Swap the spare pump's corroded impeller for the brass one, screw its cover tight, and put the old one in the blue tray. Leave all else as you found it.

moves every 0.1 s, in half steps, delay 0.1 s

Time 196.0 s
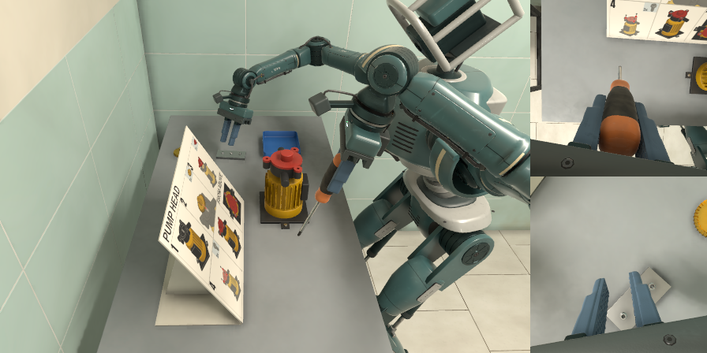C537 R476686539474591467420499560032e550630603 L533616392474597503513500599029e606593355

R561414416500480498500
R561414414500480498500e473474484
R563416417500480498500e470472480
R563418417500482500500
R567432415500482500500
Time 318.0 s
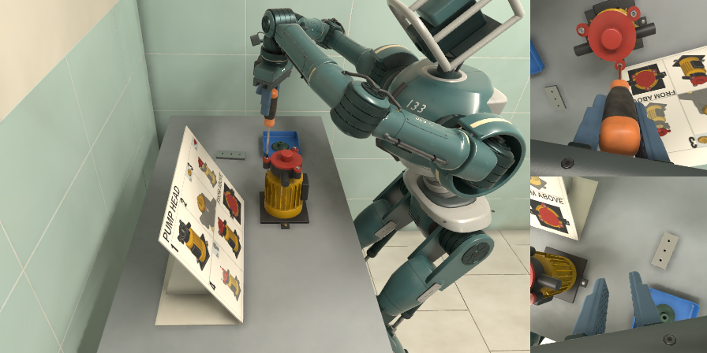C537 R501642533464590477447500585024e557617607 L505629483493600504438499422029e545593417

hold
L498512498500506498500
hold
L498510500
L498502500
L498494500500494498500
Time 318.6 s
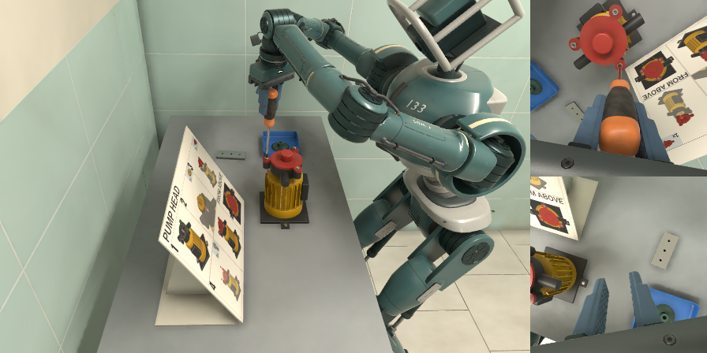C537 R501642533464590477447500585024e557617607 L505629483494600505428499430029e544594417

L498490498500452498500
L500490498500406500500
L500496498500382500500
L500500498500378500500
L498500496502378500500e511474513
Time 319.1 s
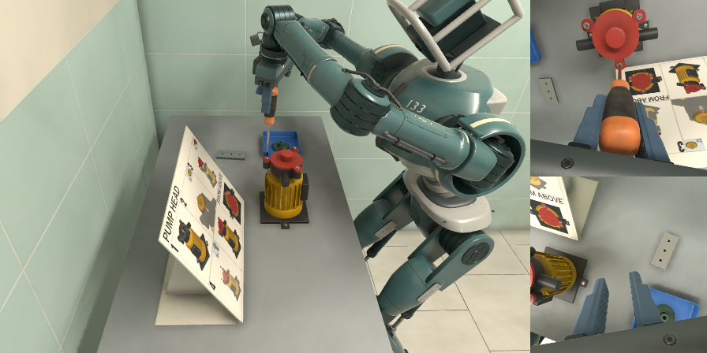C537 R501642533464591477447500585024e557617607 L505627482493600500488500401029e546590420

L500498496502378500500
L502498498502376498500
L502500498500376498500
L502500500500378498500
L502500500500378500500
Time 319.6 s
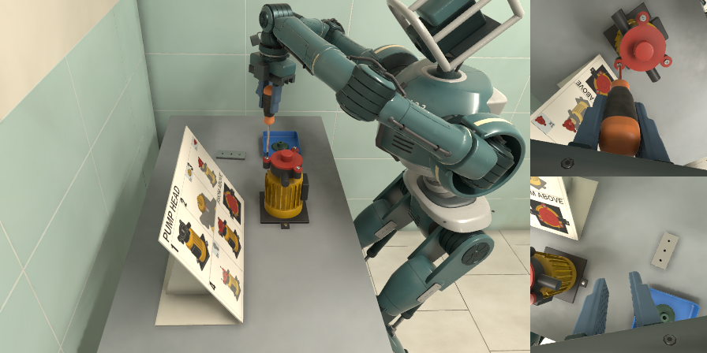C537 R500642533464591477447500585024e557617607 L505627482496600494578500437029e548586423

L502500500500378500500e509484515
L502500498500378500500
L502498500500378500500
L502500502500378500500
L502500502500376500500
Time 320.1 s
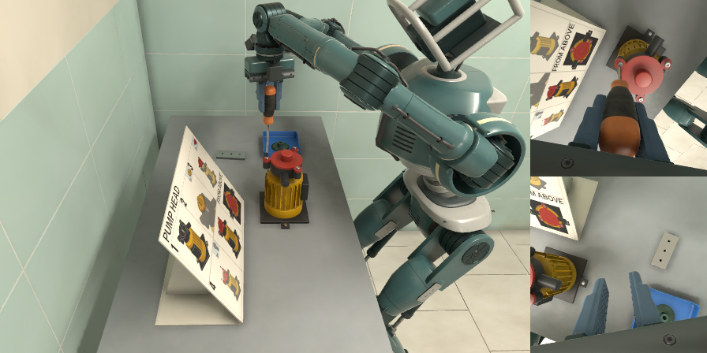C537 R501642533464591477447500585024e557617607 L506627482504600494585500552029e550582427

L502500502500376500500e512482501
L500500502502378498500
L500498502502378500500
L500500502500378500500
L500498502500378498500e520476502
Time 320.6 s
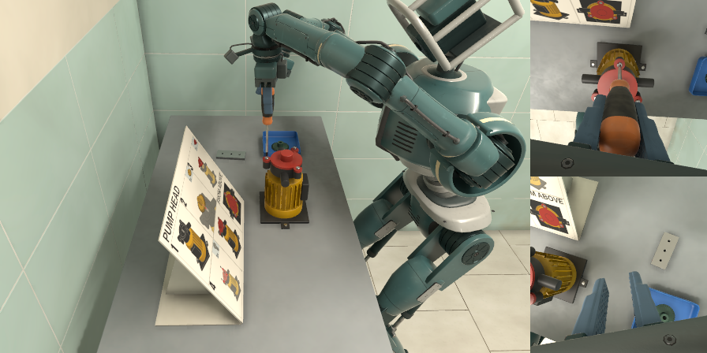C537 R500642533464591477447500585024e557617607 L506627482507600500501500600029e552578427

L500498502500378498500
L498498502500378498500
L498500502500378500500
L498500500500378500500
L498500500500378500500
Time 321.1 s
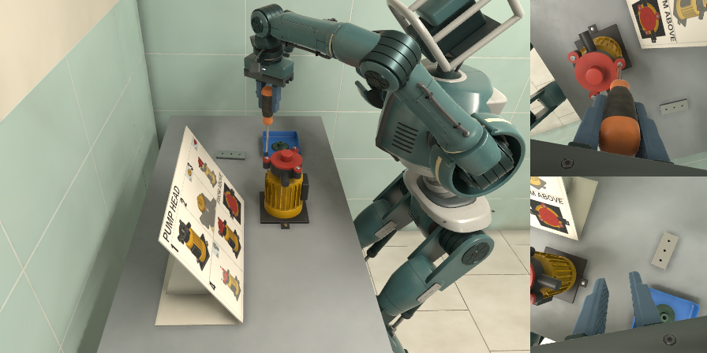C537 R500642533464591477447500585024e557617607 L505627483502600507406499534029e560570427

L498500500500378498500e534468527
L498502500500378498500
L498504500500386500500
L500514500500426500500
L500518498
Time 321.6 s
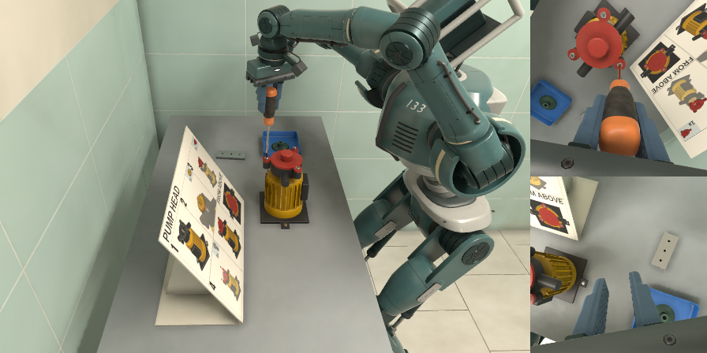C537 R501642533464591477447500585024e557617607 L505628483495600505424499435029e567564434

L500514500500496500500
L500514500500506498500
L500514500498538498500
L500514500498574500500
L502514500500598500500
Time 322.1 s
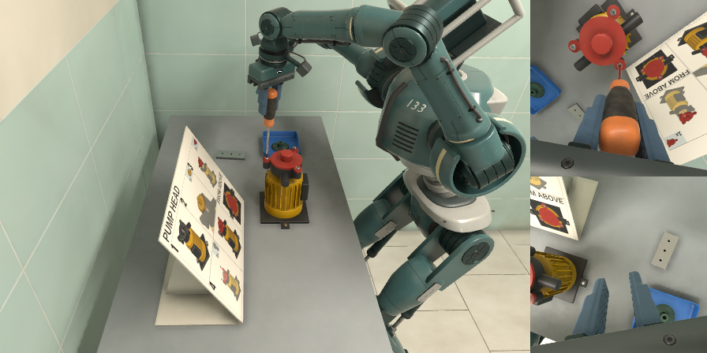C537 R501642533464590477447500585024e557617607 L505628483495600506422500438029e567564433

L502514500500610500500
L502514500498616500500
L502514500498618500500e469530486
L500514498500610500500
L500514498500596500500
